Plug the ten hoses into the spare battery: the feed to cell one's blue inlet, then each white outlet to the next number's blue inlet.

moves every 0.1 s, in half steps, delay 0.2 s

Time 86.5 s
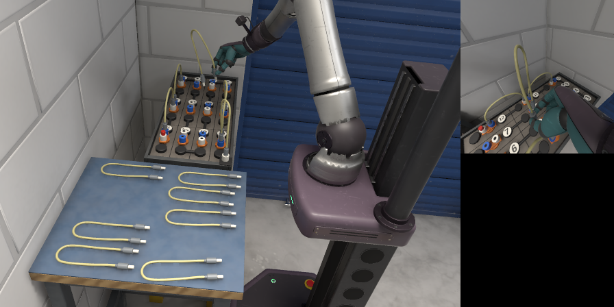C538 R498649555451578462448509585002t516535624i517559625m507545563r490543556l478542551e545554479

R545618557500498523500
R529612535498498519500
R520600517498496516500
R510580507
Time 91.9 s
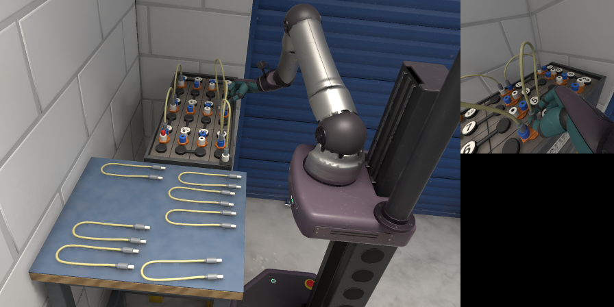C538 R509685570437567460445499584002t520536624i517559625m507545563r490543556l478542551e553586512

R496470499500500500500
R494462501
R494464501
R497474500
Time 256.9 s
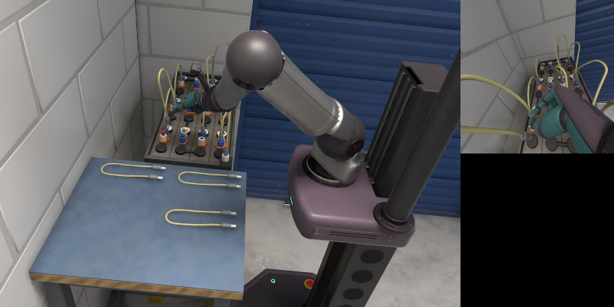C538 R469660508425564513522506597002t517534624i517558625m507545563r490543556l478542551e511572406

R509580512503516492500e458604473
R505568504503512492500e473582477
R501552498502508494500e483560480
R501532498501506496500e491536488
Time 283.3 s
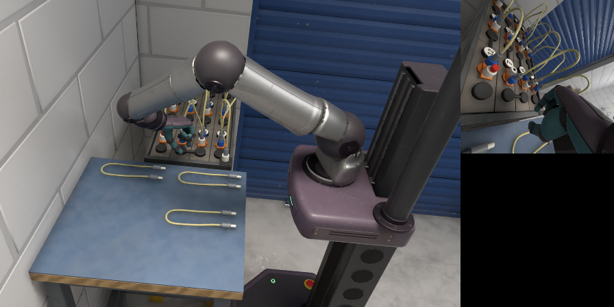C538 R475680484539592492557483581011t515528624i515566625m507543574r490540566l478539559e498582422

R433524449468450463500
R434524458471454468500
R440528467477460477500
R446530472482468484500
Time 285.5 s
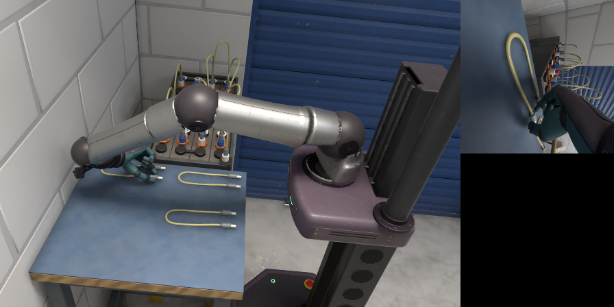C538 R454695467571570497504500600011t515528624i515566625m507543574r490540566l478539559e489605422

hold
Rt500504500i500496500
hold
Rt500504500i500496500
Rt500504500i501496500
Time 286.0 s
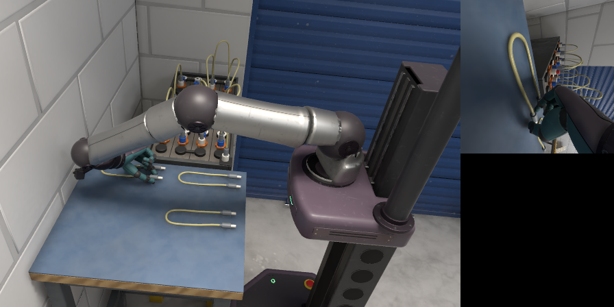C538 R454695467571570497504500600010t515529624i515565625m507543574r490540566l478539559e489606422

Ri501496500
Rt500504500i501496500
Rt500503499i500496499r500500499
Rt501508497i501491497m500500497r500500497l501500498
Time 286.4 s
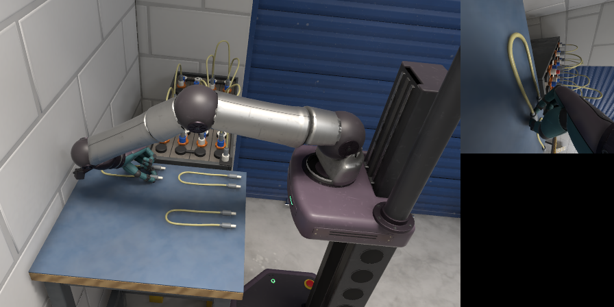C538 R454695467571570497504500600004t515533624i516561626m507543574r490540566l478539559e489606422

Rt501513496i502487495
Rt501508497i501493497m500500497r500500497l501501497
Rt501505498i501496498m500500497r500500497
Rm500500497r500500497l500500498
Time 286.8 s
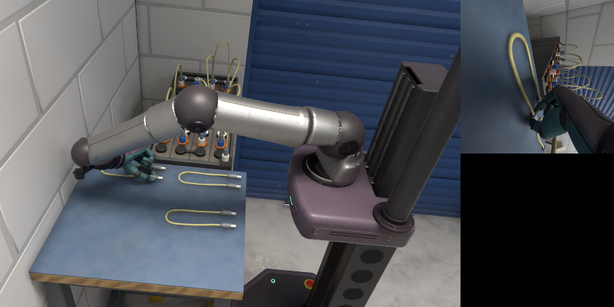C538 R454695467571570497504500600002t515534624i516559625m507543572r490540564l479539557e489606422

Rm500500497r500500497l500500498
Rm500500497r500500497l500500498
hold
Rt500505499m500500497r500501498l500501498
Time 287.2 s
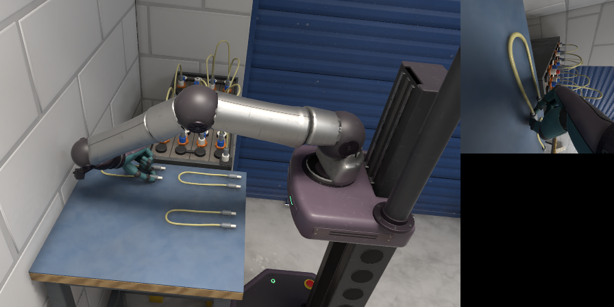C538 R454695467571570497504500600003t515534623i516560625m507544568r490540560l479540554e489606422

hold
hold
Rt501509498i501491498m500501499r499501499
Rt501511497i501489497m500501499
Rm500501498l500501499
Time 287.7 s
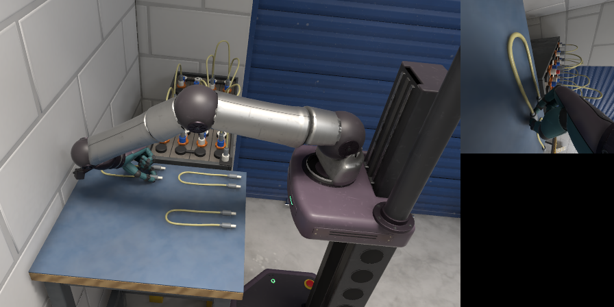C538 R454695467571570497504500600003t515534624i516560625m507544565r490541558l478541552e489606422

Rt501512496i502488496r500501499
hold
Rr500501499
hold
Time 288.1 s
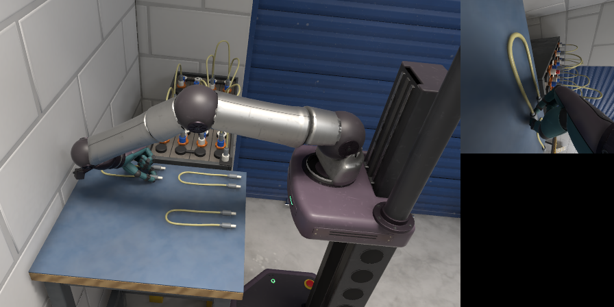C538 R454695467571570497504500600003t515534624i516559625m507545563r490542557l478542551e489606422

hold
R503486500500498503500
R504470498499498504500
R504446498497494508500
R506424499496492512500e526420492
R504402501494490518500e539396495
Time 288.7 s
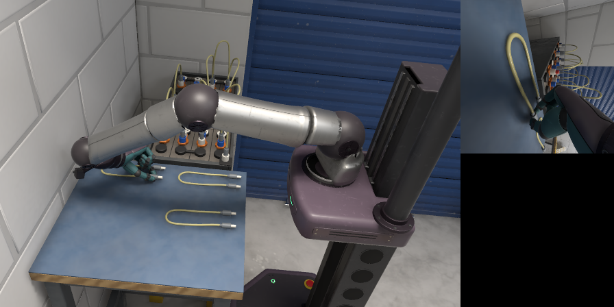C538 R454694467570571497504500600002t515535624i516559625m507545563r490543556l478542551e489604422

R504386505493488522500
R503380510490486530500
R500380517489486534500
R499386524487486540500
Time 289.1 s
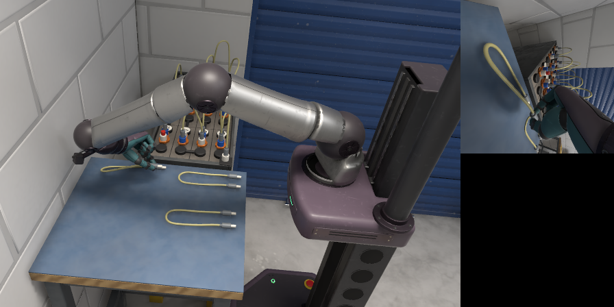C538 R454681467565576498499503600002t515535624i516559625m507545563r490543556l478542551e494590420

R497396533486486545500
R496402545486486552500
R495408559485484556500
R496414578487484560500
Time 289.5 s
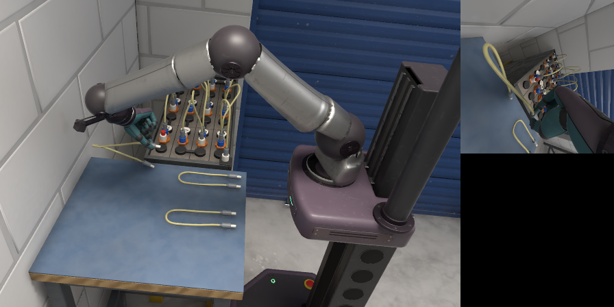C538 R453665470549587497490508599002t515535624i516559625m507545563r490543556l478542551e506571421

R500422596489484562500
R502432610490486560500
R506442618492486554500t502511497
R508456612495488546500
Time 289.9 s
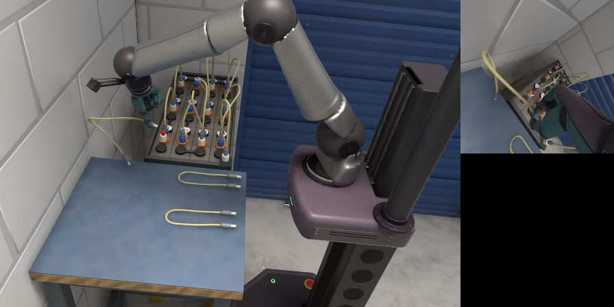C538 R451652480522597493479511597002t515535624i516559625m507545563r490543556l478542551e521556427

R510466600498490539500
R510476586499494532500
R509482574501494526500
R511490568499496522500
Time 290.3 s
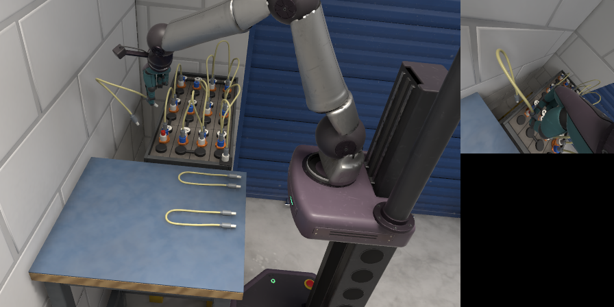C538 R450645496496599490470508595003t516534624i516559625m507545563r490543556l478542551e531549436

R512494564500494520500
R513498562498494519500
R514504561498492519500
R515512559497492518500
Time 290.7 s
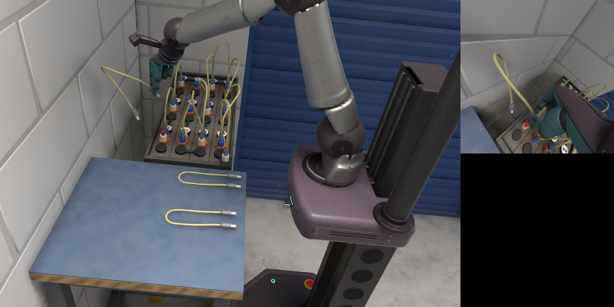C538 R451643507484598489466505594003t516534624i516559625m507545563r490543556l478542551e534548442

R519520557495492516500
R522528554494490515500
R525534549493488512500
R527542541494488511500
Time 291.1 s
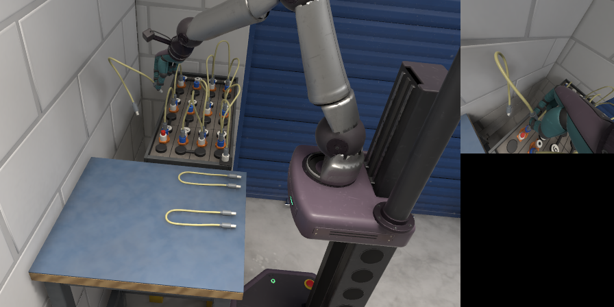C538 R452644516476596487462503592003t516534624i516559625m507545563r490543556l478542551e536548451

R529548532494488508500
R526552522494488505500
R526552515492490504500
R526554509493490502500
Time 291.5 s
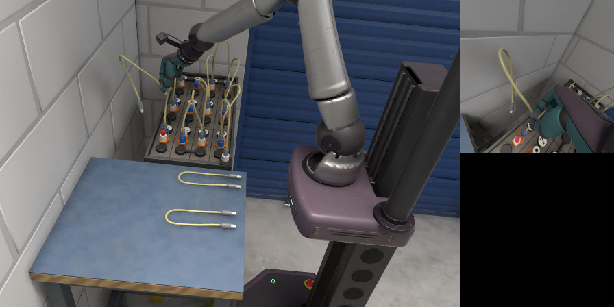C538 R455649522472594482457504590003t516534624i516559625m507545563r490543556l478542551e540549463

R528558506492490501500
R528560503494488501500
R527560501494488501500
R528558499493490502500
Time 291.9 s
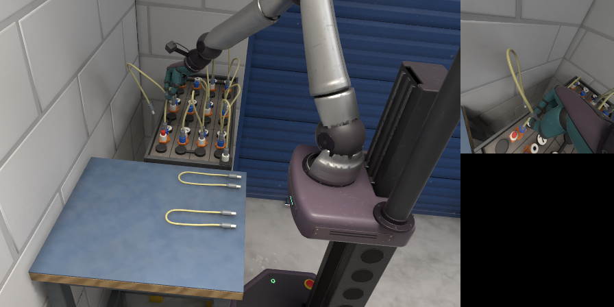C538 R459659525472593477451507587003t516534624i516559625m507545563r490543556l478542551e544552474

R528556496495492504500
R532556494494492508500
R534558491496494512500
R537556488495496516500
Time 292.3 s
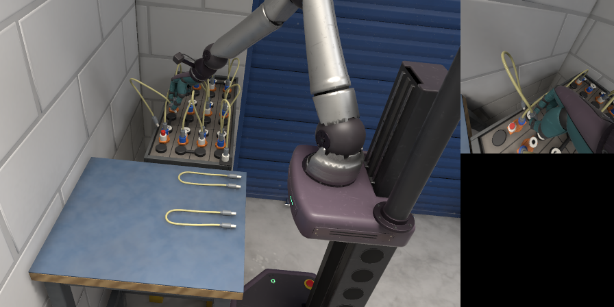C538 R463668525473592472446510584003t516534624i516559625m507545563r490543556l478542551e548557484

R535548484497498520500
R532536481499502522500
R526524482500504523500
R519512484501504518500
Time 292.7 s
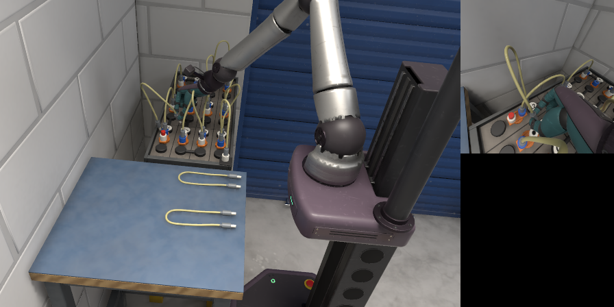C538 R468677523467589469443508582003t516534624i516559625m507545563r490543556l478542551e557563496

R512506487501504516500
R507500490
hold
R502498497
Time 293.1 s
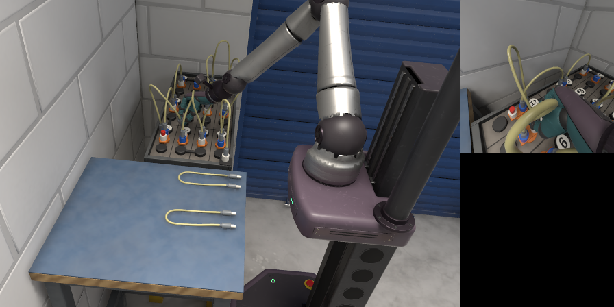C538 R471680521458586470444502583003t516534624i516559625m507545563r490543556l478542551e566569503

hold
hold
hold
hold
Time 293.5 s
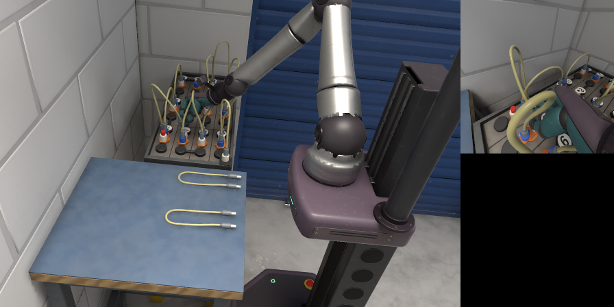C538 R471680520456585470445501583003t516534624i516559625m507545563r490543556l478542551e568571504

R501498496
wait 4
R502504497502500501500
R504508498503500502500t500511497i502489496
R504512498
R504512498
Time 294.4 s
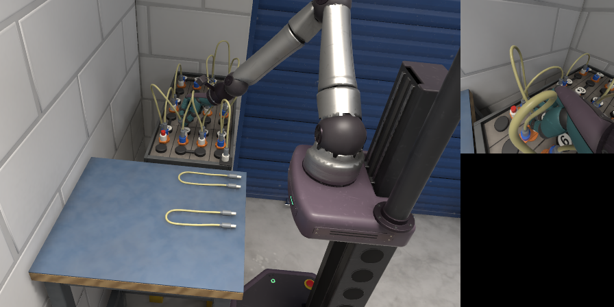C538 R471680520456585470445501583003t516534624i516559625m507545563r490543556l478542551e568571504

R502510497
R504510498
R509506502
R514504505
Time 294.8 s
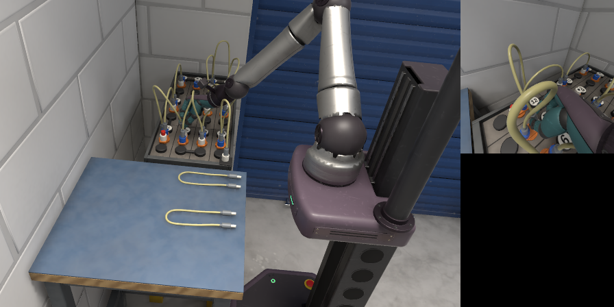C538 R472681520456585471445500583003t515534624i516559625m507545563r490543556l478542551e568572505

R514500505
Rt501513496i502487496
R506500502t501516494i502485494
Rt502518493i503482493
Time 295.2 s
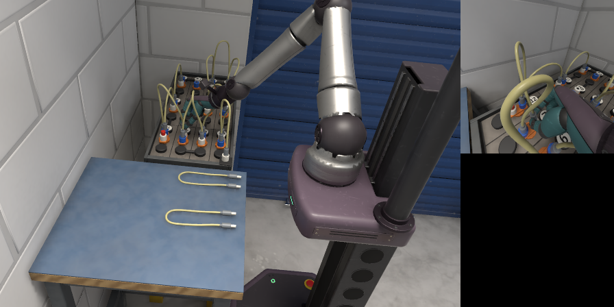C538 R473682521455585471445499583003t515534624i516559625m507545563r490543556l478542551e570573506

Rt502520492i503480491
Rt502522491i504478490
Rt502523491i504477490
hold
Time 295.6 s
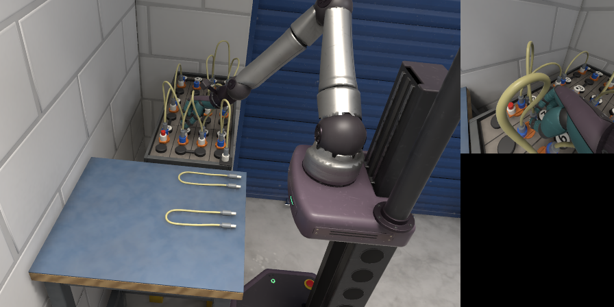C538 R473682521455585471445499583002t516535624i516559625m507545563r490543556l478542551e570573506

R503500500t502525489i505475488
R504504498t502526488i504474487
R502506497t502527488
R502510497i505473487
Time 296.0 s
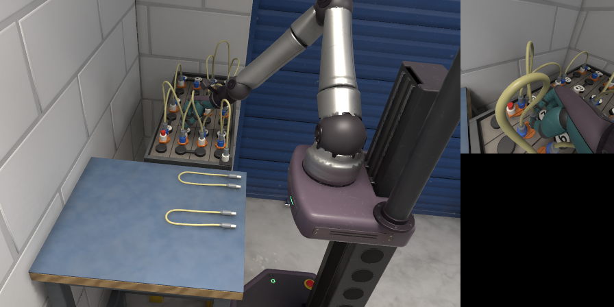C538 R473682521455585471445499583001t516535624i517558625m507545563r490543556l478542551e570573506

R502512497
R502514497
R502516497
R502518497
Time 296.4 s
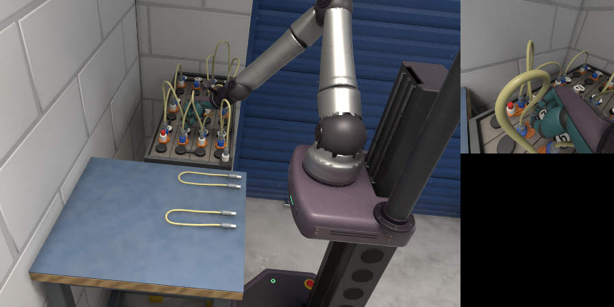C538 R473683521455585471445499583001t516536624i516558625m507545563r490543556l478542551e570574507

R502518497
hold
hold
hold
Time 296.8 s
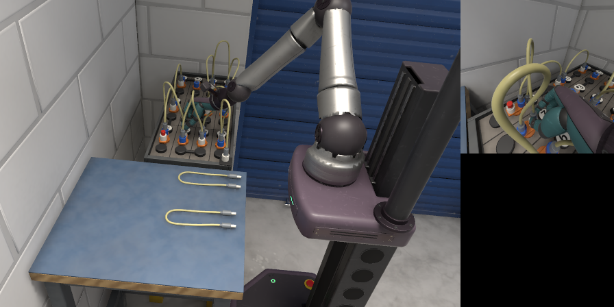C538 R473684521455585471445499583001t517536624i516558625m507545563r490543556l478542551e570575508

R501504496t500520492i504479491
R500494497t499507498i501493498
R498484499t500499500i500501500
R497474498t500497500i499503500
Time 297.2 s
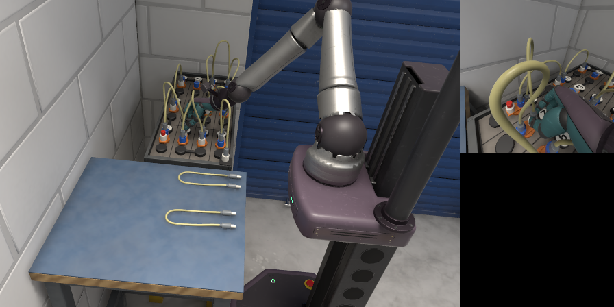C538 R474684521455585472445499583001t518536624i516559625m507545563r490543556l478542551e570575508

R496468499t500497500
R496466499
R496476499498500499500
R498486499t500499500m500500502r500498502l500499501
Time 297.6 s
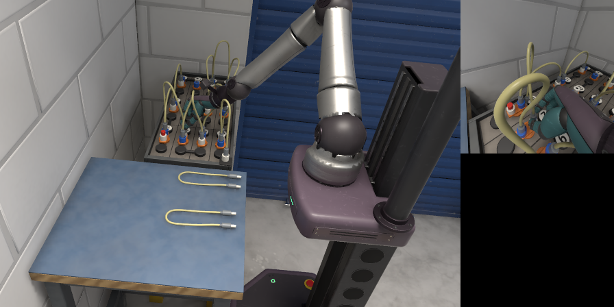C538 R473682521455585471445499583005t517533624i516561625m507545563r490543556l478542551e570573506

Rt499498500i500501500m500499507r500499504l501498505
Rm500500505l500499503
Rt499499500m500500503r500499506l501498505
Rt499499500i500501500m499498504l500499504
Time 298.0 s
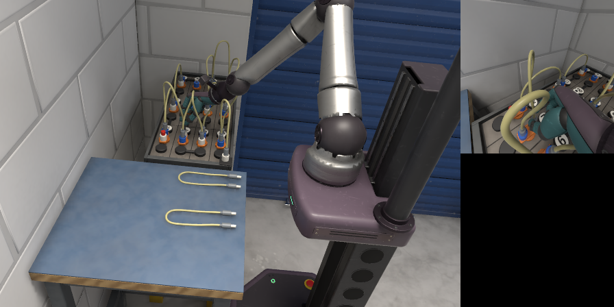C538 R473679521456585471445500583007t517531624i515563625m507544565r490541558l478541553e570570504

R501498498t499504500i500496500m499499506r500499505l501499504
hold
hold
Rt499503500i500496500
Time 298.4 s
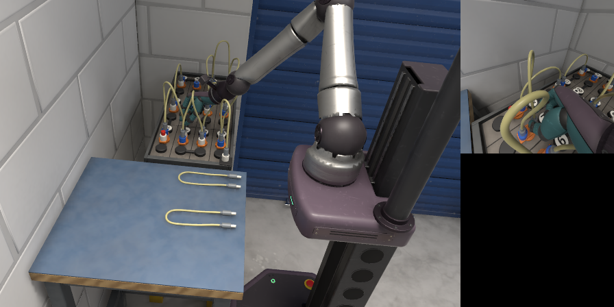C538 R473679521456585470445500583007t516531624i516563625m506542572r490540564l479539558e570570504

Ri501496500
Rt500503500i501496500
Rt500503500i500495500
Rt500503500i500496500
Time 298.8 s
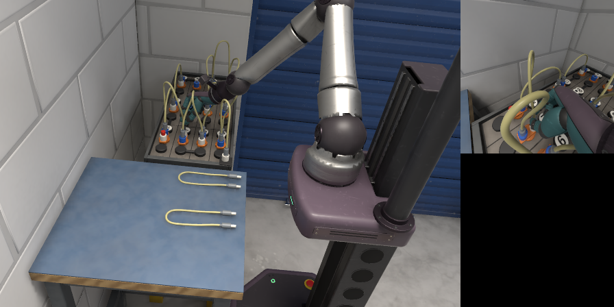C538 R473679521456585470445500583001t515535624i516558625m506543574r490540566l479539559e570570504

Rt500501500i500498499
Rt501509498i502491497m500500499r500500499l500500499
Rt502515495i503485494m500500497r500500497l500500497
Rt501513496i502486495
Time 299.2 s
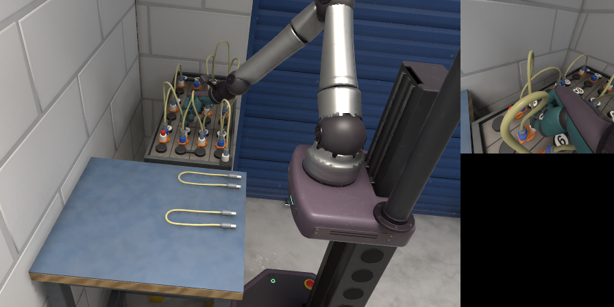C538 R473679521456585470445500583000t515536624i516555626m506543574r490540566l479539559e570570504

Rm500500497r500500497
R501498498t501508497i501491497m500500497r500500497l501501498
Rt501509497i502490496m500500497l501501498
Rt501511497i502489496m500500497r500500497l500501498
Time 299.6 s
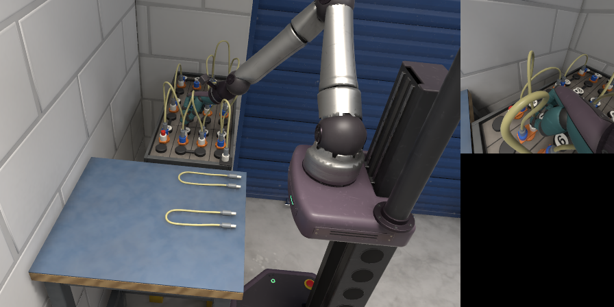C538 R473679521456585470445500583000t515537624i516555626m506543570r490540562l479539556e570570504

Rt501509497i502490497m500500497r500501498l500500498
R502504497t501507498i501492498m500501498l500501499
R502510497r500501500
R504516495t501509497i501492497m500500501l500500501
R505524494t500510497i501491497
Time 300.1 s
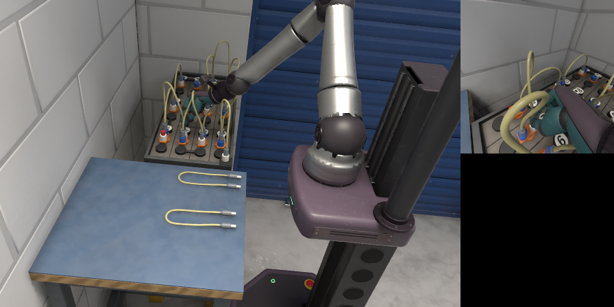C538 R473679521456585471445500583000t515536625i517554626m506544566r490541559l479541553e570570504

R503530492t501511497i502489496
R504536491t501512496
R504538491t500513496i502486495m500500499l500500499
R504536491t499514495i501485494
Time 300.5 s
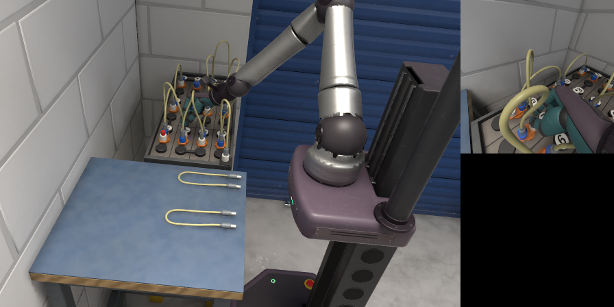C538 R473680521455585471445500583000t516537624i517555626m506544567r490541560l478540554e570571505

R503532490498500499500t499515495i501484494r500501499
R502530491t500516494i503483493m500501499
R500520493t500517494i503482493r500501498l501501499
R499508494t500519494i503481492m500500498
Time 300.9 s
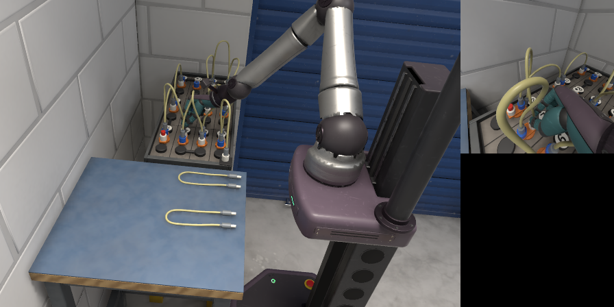C538 R473681521455584472445498584000t516537624i516554626m506544566r490542559l478540553e570573506

R496498495t499520493i501480491l500501499
R500496497
R498496499t501520492i504478490m500501499r499501499l500500499
hold
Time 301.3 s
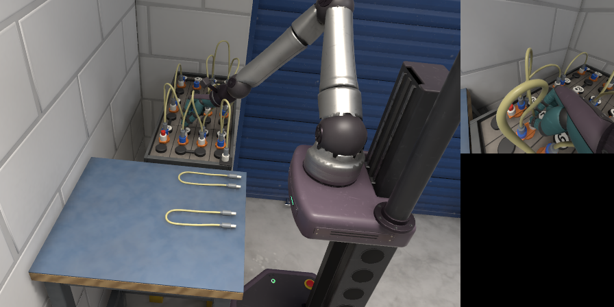C538 R473681521455585471445500584000t516538624i516555626m506544564r490542558l478541552e570572506

hold
hold
R503484500502500501500m500500499r500500499
R508468503504502501500t499513495i501486494m500499502r500499501l500500501
R513444510507504500500t498501499i499499498m500499506r501497504l501498503
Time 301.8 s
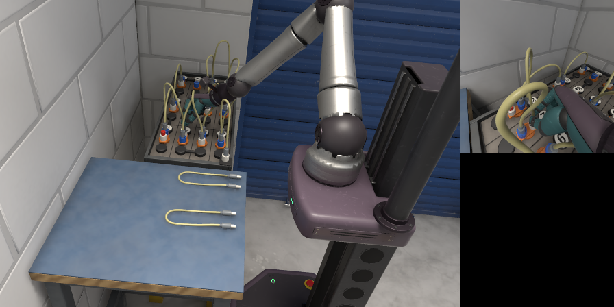C538 R473681521456585470445500583000t517538624i517555626m506545564r490543557l478541552e570572505

R518424516510504500500t498492500i498509499m500499509r500498508l501498505
R519410524510504500500t500490500i499510499
R521422526510504497500m500500505r500500504
R511444526507504498500m500500502r500500502l500500502
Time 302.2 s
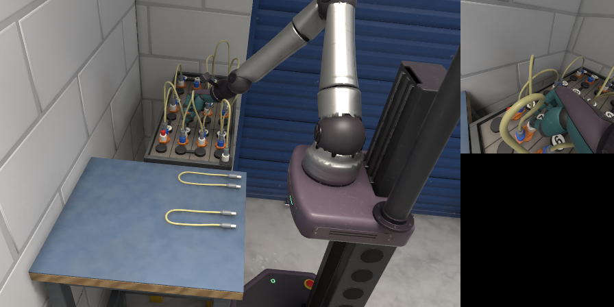C538 R474675523455586473446498584000t515536624i516556625m506544569r490540561l479540554e571567501

R505464526505504496500t500499500i500501500r500500502
R498488526502504494500l500500502
R491506526500502493500l500500502
R480528523497498490500
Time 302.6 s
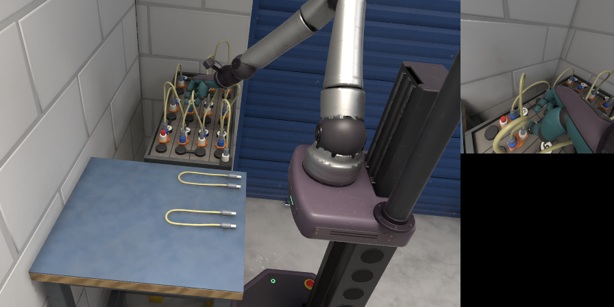C538 R476665527456587478448495585011t515528624i515565625m506544574r490541565l478539558e573560494

R472546521496496489500
R461564515491490486500
R451574508489486484500
R447578500486484482500
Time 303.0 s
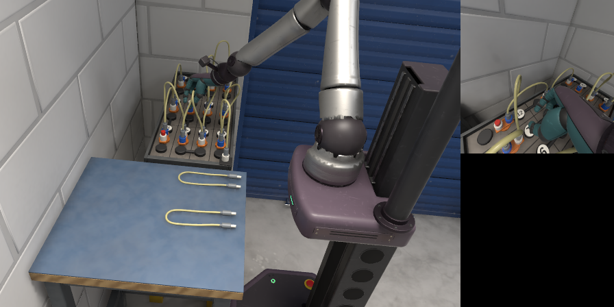C538 R475667530459589478448497585011t515528624i515565625m506544574r490541566l478539559e567560494

R448574493486482485500
R452566491486480489500
R454558491486476492500
R459546491484472498500
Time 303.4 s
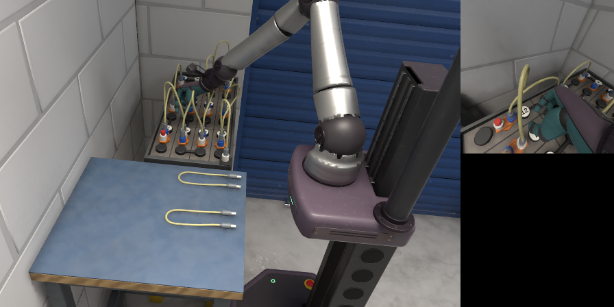C538 R468678532468590470442507582011t515528624i515565625m506544574r490541566l478539560e556568500

R463534492485470504500
R470522493484468511500
R476512495486466519500
R482508494483470525500
